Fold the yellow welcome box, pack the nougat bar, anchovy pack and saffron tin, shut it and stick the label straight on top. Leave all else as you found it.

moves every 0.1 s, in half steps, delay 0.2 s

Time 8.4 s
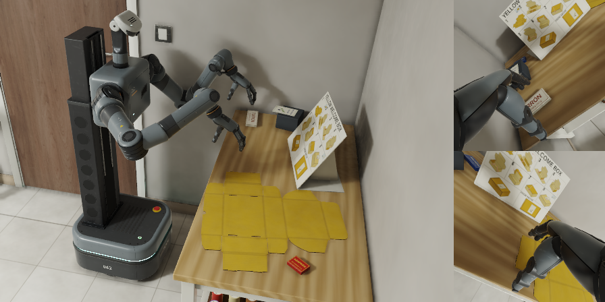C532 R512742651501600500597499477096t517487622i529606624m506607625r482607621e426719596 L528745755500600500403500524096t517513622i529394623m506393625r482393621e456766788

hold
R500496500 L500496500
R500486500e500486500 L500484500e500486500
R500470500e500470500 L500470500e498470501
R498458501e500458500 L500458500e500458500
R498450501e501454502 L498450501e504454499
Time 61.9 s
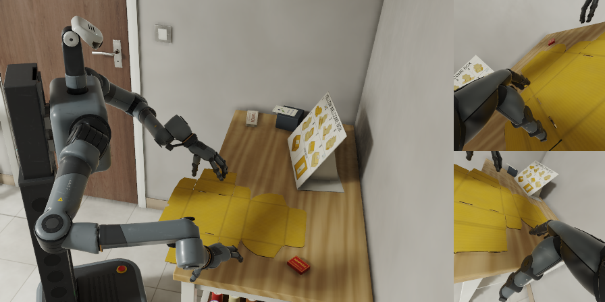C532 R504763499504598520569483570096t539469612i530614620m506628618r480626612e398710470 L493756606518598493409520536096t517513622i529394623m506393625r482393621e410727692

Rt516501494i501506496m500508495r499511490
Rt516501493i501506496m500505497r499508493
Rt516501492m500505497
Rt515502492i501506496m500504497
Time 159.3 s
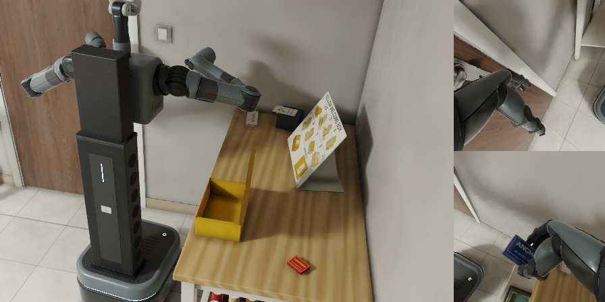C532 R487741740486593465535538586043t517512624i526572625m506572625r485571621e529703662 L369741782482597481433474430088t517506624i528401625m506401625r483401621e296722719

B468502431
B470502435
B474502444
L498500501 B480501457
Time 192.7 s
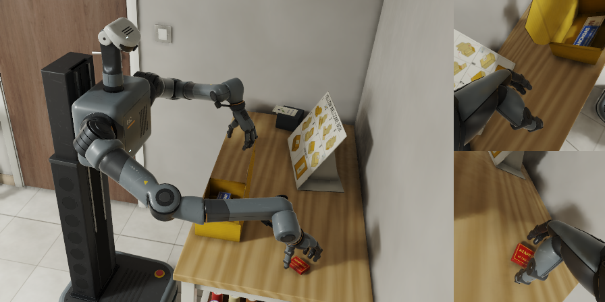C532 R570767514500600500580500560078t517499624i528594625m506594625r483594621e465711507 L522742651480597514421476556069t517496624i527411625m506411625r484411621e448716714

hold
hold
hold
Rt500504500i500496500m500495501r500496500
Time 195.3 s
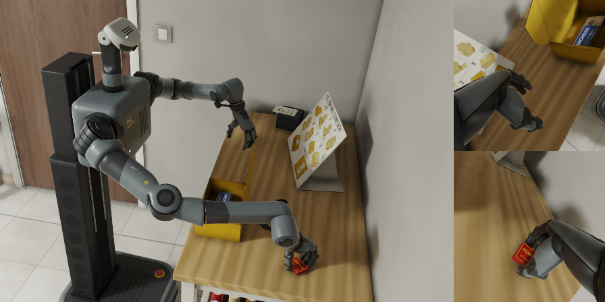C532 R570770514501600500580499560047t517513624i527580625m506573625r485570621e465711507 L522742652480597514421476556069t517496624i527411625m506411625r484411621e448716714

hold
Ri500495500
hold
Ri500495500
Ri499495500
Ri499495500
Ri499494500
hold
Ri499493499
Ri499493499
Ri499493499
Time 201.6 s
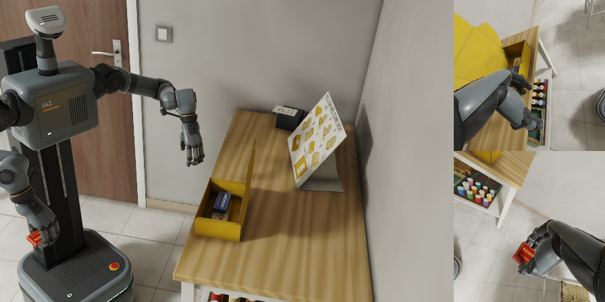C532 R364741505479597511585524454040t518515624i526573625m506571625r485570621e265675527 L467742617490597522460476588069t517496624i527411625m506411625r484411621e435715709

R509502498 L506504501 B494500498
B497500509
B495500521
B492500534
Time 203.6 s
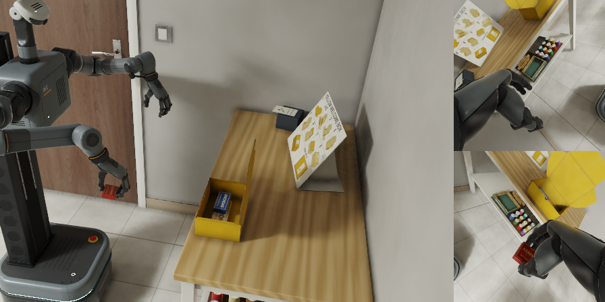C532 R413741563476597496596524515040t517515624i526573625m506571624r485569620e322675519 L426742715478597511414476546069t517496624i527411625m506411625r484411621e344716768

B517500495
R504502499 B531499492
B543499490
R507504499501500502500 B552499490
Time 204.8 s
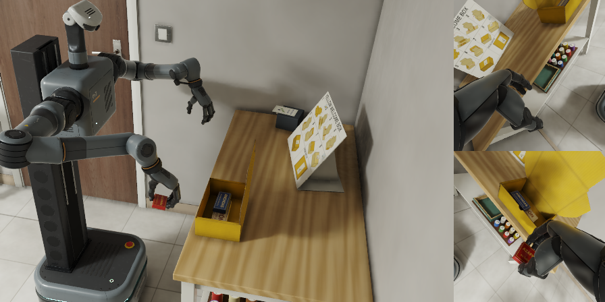C532 R462742549475597498597525509040t517515624i526573625m506571624r485569620e366675512 L485743699479597513418475551069t517496624i527411625m506411625r484411621e406715758

hold
hold
hold
hold
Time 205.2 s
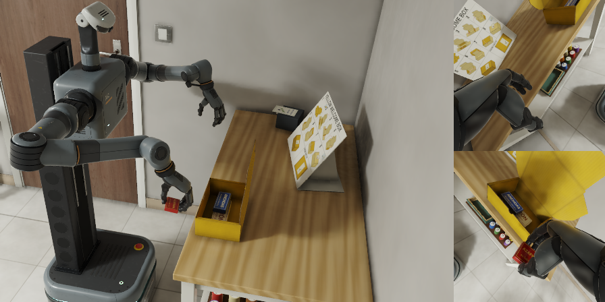C532 R466742548476597498597524509040t517515624i526573625m506571624r485569620e371675511 L489743699479597513418475551069t517496624i527411625m506411625r484411621e411715757

hold
hold
hold
hold
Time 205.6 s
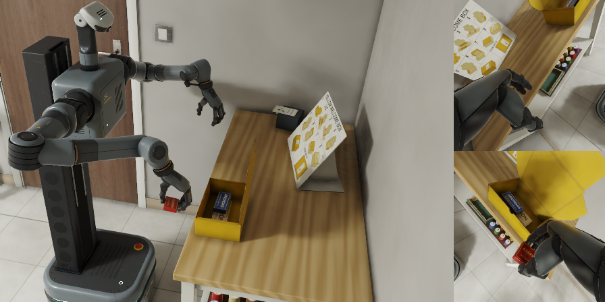C532 R466741548476597498597524509040t517515624i526573625m506571624r485569620e371675511 L489742699479597513418475551069t517496624i527411625m506411625r484411621e411715757

hold
hold
R526504507499506496500e518538494
R552506515500510490500t500518497r500499500e541580491
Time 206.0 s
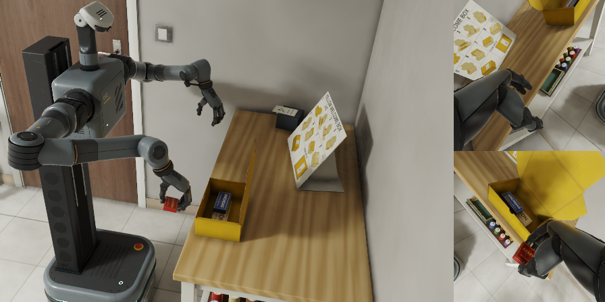C532 R465741548476597498597524509040t517515624i526573625m506571624r485569620e371675511 L489742699479597513418476551069t517496624i527411625m506411625r484411621e411715757

R576508522500512487500
R591512528500516484500
R599510532499520483500
R600510533498520481500
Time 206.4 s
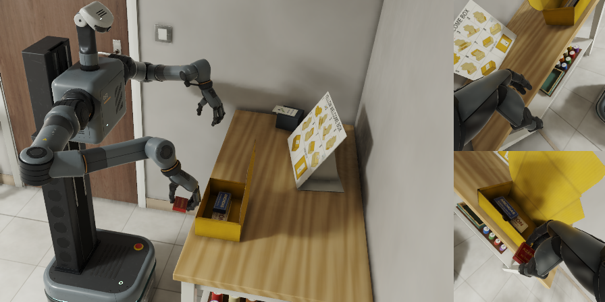C532 R478743551483599499599517501040t516516624i526573625m506572625r485570621e383694511 L489742698479597513418476551069t517496624i527411625m506411625r484411621e411715757

R593520531498518481500
R581534525499516483500
R555552515500512487500
R526568507
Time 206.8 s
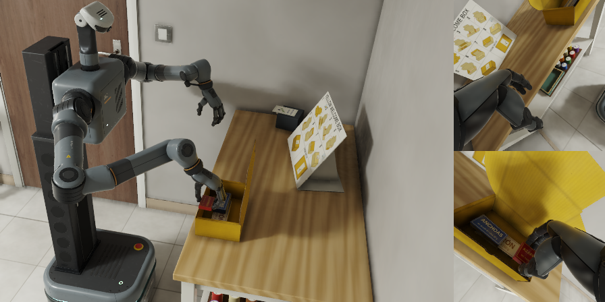C532 R502747558497600500599503485040t516516624i526573625m506572625r485570621e400709517 L489742699479597513418476551069t517496624i527411625m506411625r484411621e411715757

R506570501t503517497i499490498
R499560498
R498546497
R499536498
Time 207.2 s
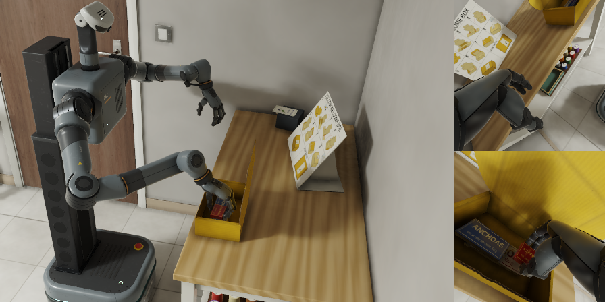C532 R505761559499600500599501483040t517516624i526573625m506571625r485570621e401716521 L489742699479597513418476551069t517496624i527411625m506411625r484411621e411715757

R500524500
hold
R499502498
hold
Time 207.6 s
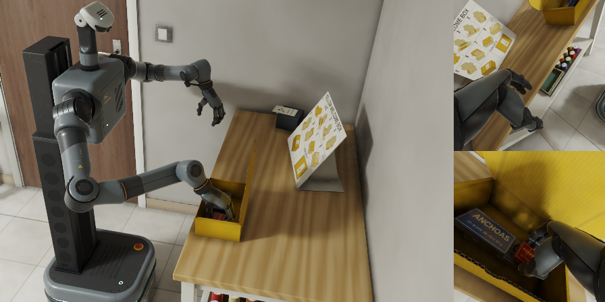C532 R506766559500600500598500483040t517515624i526573625m506571625r485570621e400719522 L489742699479597513418476551069t517496624i527411625m506411625r484411621e411715757

hold
Rt501508499i500495499m500498499r500499500
Rt500499500i500501500m500501500r500501500
hold
Rt500499500i500502500m500502500r500502500
Rt500498500i500502500m500503500r500503500
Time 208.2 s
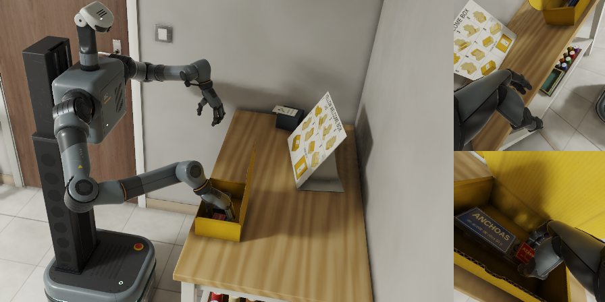C532 R505766559500600500598500483044t517513624i526575625m506572624r485571621e400719522 L489742699479597513418476551069t517496624i527411625m506411625r484411621e411715757

Rt500497500i500503500m500504500r500504500
Rt500493500i501508500m500512500r499511500
Rt500496500m500513501
Rt500499500m500511500
Rm500502500r500503500
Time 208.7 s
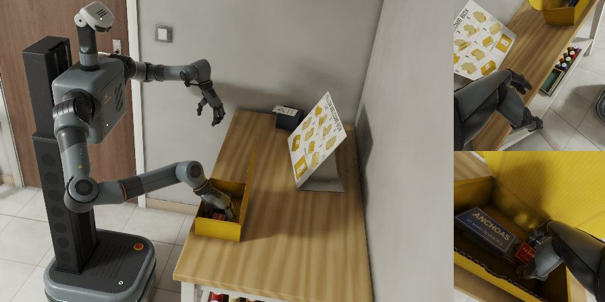C532 R505766559500600500598500483059t517508624i527582625m506585625r484582621e400719522 L489742699479597513418476551069t517496624i527411625m506411625r484411621e411715757

Rt500502500m500498500
hold
Rm500498500
hold
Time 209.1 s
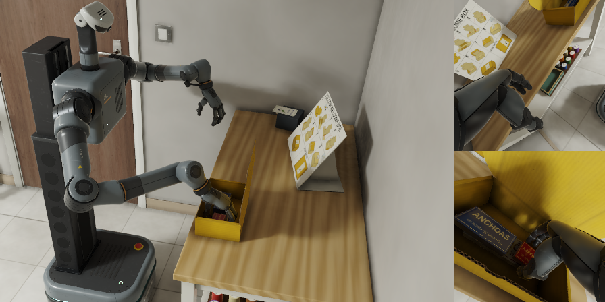C532 R505766559500600500598500483057t517510624i527583625m506584625r484583621e400719522 L489742699479597513418476551069t517496624i527411625m506411625r484411621e411715757

hold
R500482500
R500456500
R500436500
R500430500e507468487
R486432496500496503500e498460481
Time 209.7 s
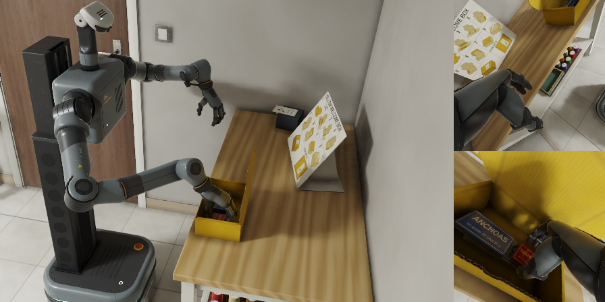C532 R505758559500600500599500483057t517510624i527583625m506583624r484583621e401716521 L489742699479597513418476551069t517496624i527411625m506411625r484411621e411715757

R467438488499492506500
R440456479500486510500
R419478472501478514500
R408492468500476516500
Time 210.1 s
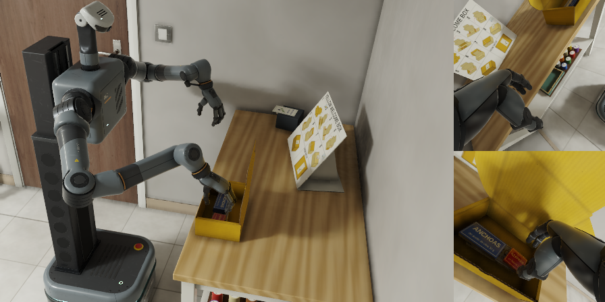C532 R500746557497600500599503487057t517510624i527583625m506583624r484583621e396706515 L489742699479597513418475551069t517496624i527411625m506411625r484411621e411715757

R406496467500476516500
R404498469501476517500
R406496467501476517500e425376495
R417496472500478516500e442376507
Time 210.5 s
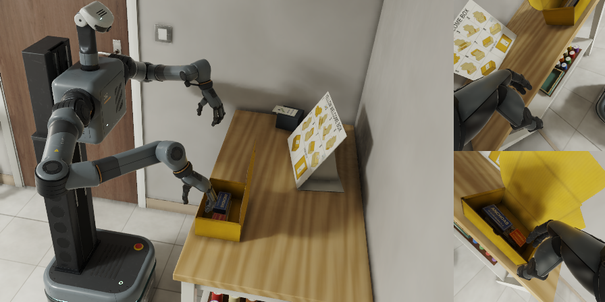C532 R477744550485599498599515507057t517510624i527583625m506583624r484583621e378690510 L489742699479597513418475551069t517496624i527411625m506411625r484411621e411715757

R437498481500484513500e457430511
R459500487499490508500e471478508
R483500491e484496502
hold
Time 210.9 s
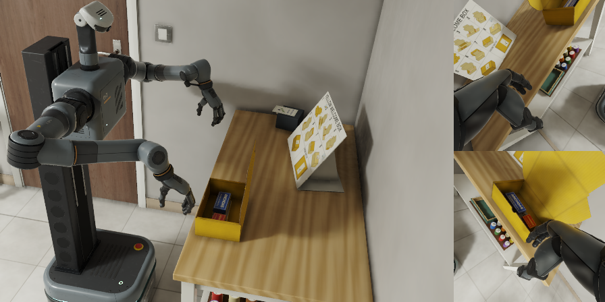C532 R463744546477597495595523520057t517510624i527583625m506583624r484583621e368673512 L489742699479597513418476551069t517496624i527411625m506411625r484411621e411716757

R500498500501500502500
R500500500
hold
hold
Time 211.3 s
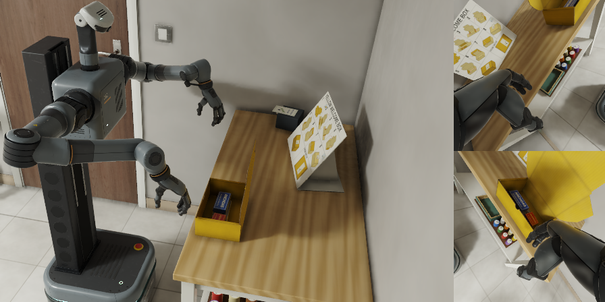C532 R463744546476597495595524520057t517510624i527583625m506583624r484583621e368673512 L489742699479597513418476551069t517496624i527411625m506411625r484411621e411715757

Re499516498
Re491546495
Re491572495
Re492582499
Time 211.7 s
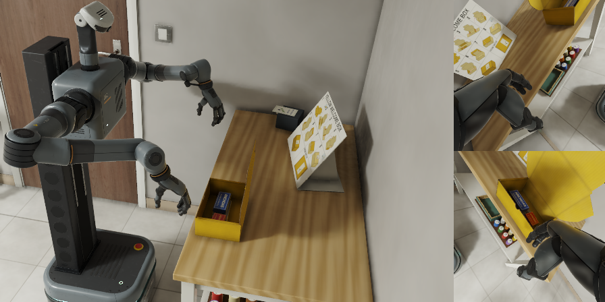C532 R463744546476597495595524520057t517510624i527583625m506583624r484583621e367678511 L489742699479597513418476551069t517496624i527411625m506411625r484411621e411716757

Re495584504
Re499584508
Re503582513
R498500501e506578518
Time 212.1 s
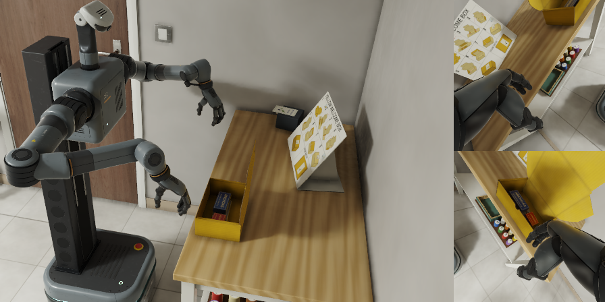C532 R463744546477597495595524520057t517510624i527583625m506583624r484583621e366696512 L489742699479597513418476551069t517496624i527411625m506411625r484411621e411715757

Re507576522
Re508552517
hold
R500502500
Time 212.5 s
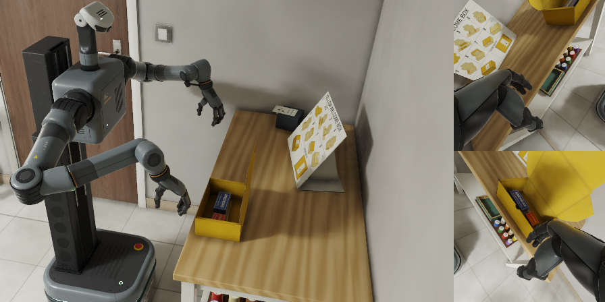C532 R463744546477597495595524521057t517510624i527583625m506583624r484583621e367711516 L489742699479597513418476551069t517496624i527411625m506411625r484411621e411715757

hold
hold
R512494496498486494500t499498500i500502500m500502500r500503500 L507496474499516493500t500502500i500498500m500497500r500498500
R524490491497470487500t499492500i501508500m500508500r499508500 L515492445497532487500t500508500i501492500m500492500r499492500
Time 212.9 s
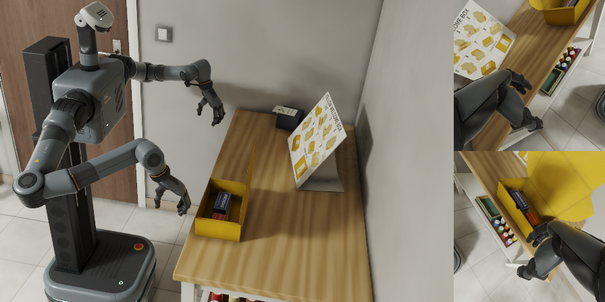C532 R463744546477597495595523522057t517510624i527583625m506583624r484583621e367711516 L489742698480597513418476552069t517496624i527411625m506411625r484411621e411716757

R531486488498460481500t500487500i501513500m500513500r499513500 L523490426495542481500t500511500i501490500m500488500r499489500
R536486487495454478500t500485500i501512500m500515500r499512500 L525490419495546478500i501491500
R537484486495452478500t500489500i501510500r499510500 L526488416495548478500
R537484486497452477500 L524488415494550477500
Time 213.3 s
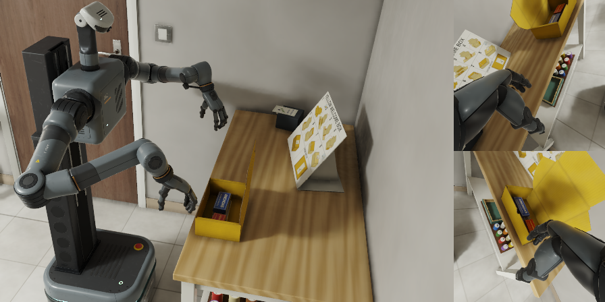C532 R469741544492599488588513546081t517498624i528595625m506596625r483596621e369712516 L494740684496599514433487573090t517507624i528401625m506400625r483400621e419716754

R539486485497452477500 L527488415494550477500r500499500
R536488484495452478500 L526488416494550477500
R536486484495452478500 L526488416493550478500
R536486484497450477500 L526490416493550478500
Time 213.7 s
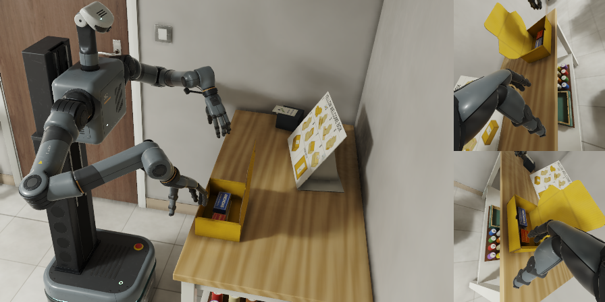C532 R480737540516598487563500578092t516492623i529601625m506601625r483601621e373713516 L501737663520598507468499595092t517507624i529399625m506399625r483399621e430718748

R537486486497450477500 L527490418494550477500
R539488485495452478500 L527490418494550477500
R538488483495452478500 L528488417495550478500
R539486482496452475500 L528488417495550478500
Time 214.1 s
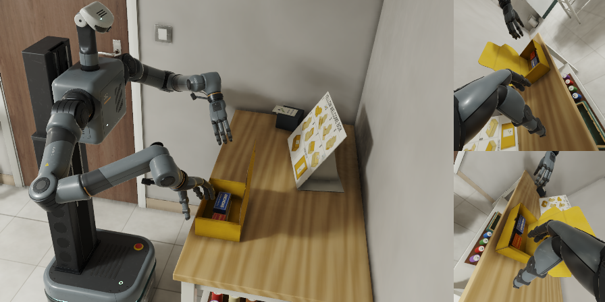C532 R487735537534594493534495594092t516492623i529601625m506601625r483601621e381715516 L507735647535594495501505600092t517507624i529399625m506399625r483399621e441719739

R540488483497452477500 L528490419494548477500
R538488483495452478500 L527490421493548478500
R538488483495452478500 L528488419493550478500
R543490484495452478500 L531490420495548478500
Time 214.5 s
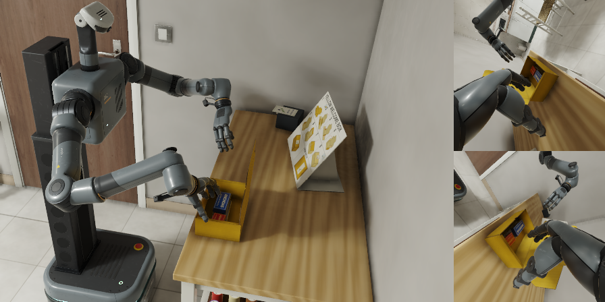C532 R496731534550586507497494600092t516492623i529601625m506601625r483601621e393715518 L513733628545586477538505592092t517507624i529399625m506399625r483399621e453719727

R556498487496460482500 L542500431496538482500
R567508491497472487500 L555510444497528487500
R570518498497484492500 L562518459497514492500
R563522506 L559520469
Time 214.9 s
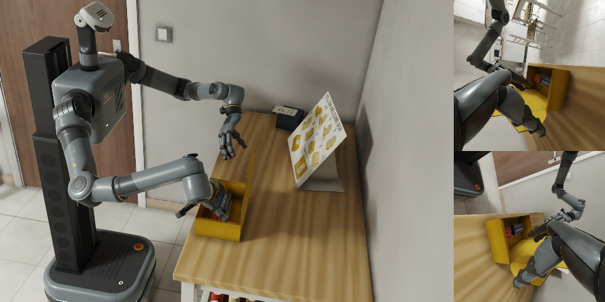C532 R510731531557579522465499594092t516492623i529601625m506601625r483601621e411712523 L524733611547579461564500576092t517507624i529399625m506399625r483399621e462716712

R543516519 L536514469
R523508530 L513506464
R507502522 L499502476
hold
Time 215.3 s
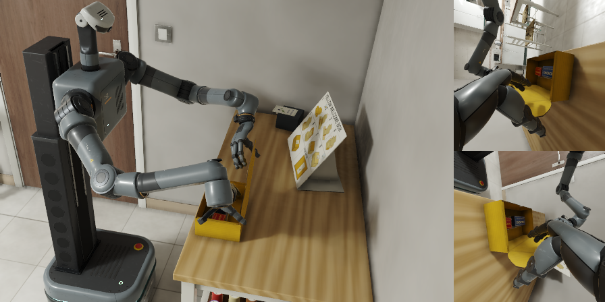C532 R519734534557579522464500593092t516492623i529601625m506601625r483601621e421710528 L531736605547579460565500576092t517507624i529399625m506399625r483399621e466713702

L498500501500500500500
L501500502
hold
Ri500499500m500497500r500497500 Lt500497500i500502500m500503500r500502500
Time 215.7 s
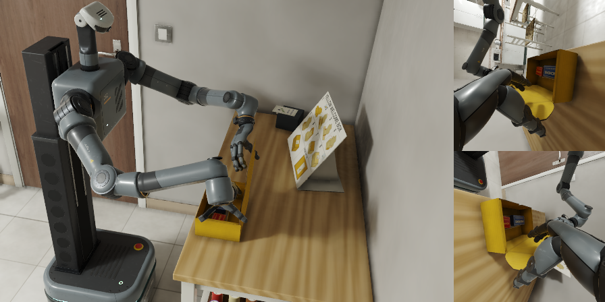C532 R519734535558579522465500594092t517492623i529601625m506601625r483601621e420710528 L531737604547579460565500576092t517507624i529399625m506399625r483399621e466713701

R499500508500504500500i499493500m500492500r501492500 L496498495500496500500t500492500i499508500m500508500r501508500
R498500514500508500500i499490499m500488500r501488500 L494500489500494500500t500488500i499511500m500512500r501511500
R496498514501512502500i499491499m500488500r501488500 L492500486500492500500t500497500i499510499m500512500r501511500
R496496514503514500500t500503501i499491499m500488500r501488500 L489498483498490501500t499503500i499510499m500512500r501511500
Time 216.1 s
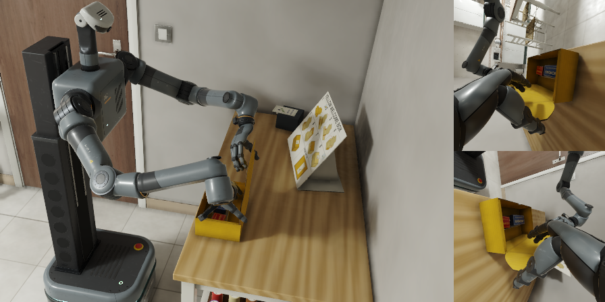C532 R519734536558579520468500595087t517490623i528594625m506593625r483593621e419712527 L531737603548579462563500578080t517503623i528407625m506406625r483406621e466714701

R493496513504516499500i499488500m500488500r501488500 L486498486498486501500i499511500m500512500r501511500
R490496513504518499500t499500500i499487500m500488500r501488500 L484496487497484500500i499513500m500512500r501511500
R490496516506520501500i499488500m500488500r501488500 L483496488496480501500i499512500m500512500r501512500
R490496516506522501500i499489500m500495500r500495500 L481496489494478502500t499492502i500501500m500501500r501506500
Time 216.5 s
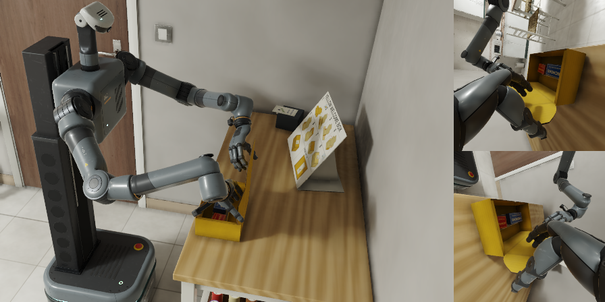C532 R517733538560579513482497598076t518485621i526578625m506576625r485578621e413715526 L528736601552579467552502585072t518512622i526423625m506423625r485421621e464716702

R491496515507522499500i500495500m500495500r500495500 L484496490492478503500t499487503i500498500
R491494515507522499500i500499500m500499500r500495500 L484498490492476503500t500482503i500500499m500497499
R491494515507522499500t499511504i500499500m500498500r501494500 L484498487494476502500t500477503i500505499m500501499
R492496516507524499500t499517505i500496499m500498499 L486496486494476502500
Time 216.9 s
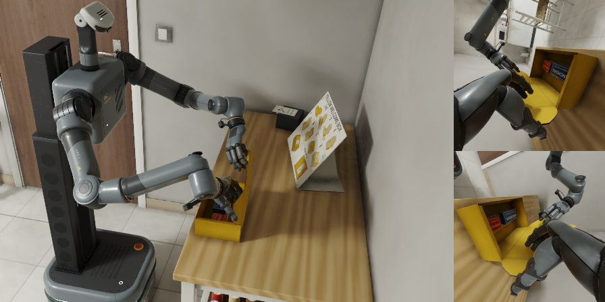C532 R515733541561579508496493600072t518482620i526571625m506571625r485571621e406719525 L526736599555579471539507592068t517508623i526424624m506423624r485426621e462720704

R494496515507524499500t500518505i500495499m500497499 L488498484494476502500t500482501i500505500m500504500r500502500
R497498515507522499500t500508503i500499500m500500499 L489500486491478502500t500487500i500505500m500504500r500504500
R498500517506522498500t500505501i500499500m500498500r500497500 L492500486491478502500t500489499i500505499m500505499r500505500
R498500517506520498500t500504501i500498500m500497500r500496500 L492500486493476501500t500490498i500506499m500506499r501506500
